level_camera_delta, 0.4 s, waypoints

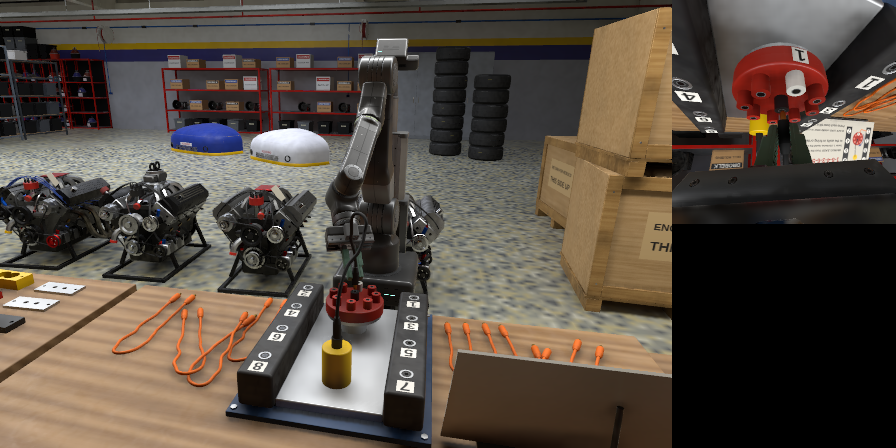R 47 413 962, 13 69 -71, 98 0 18, 15. Base. Camera 577, 0 29 96, 100 -1 0

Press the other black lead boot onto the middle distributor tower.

R502500494499500500486 B500500500
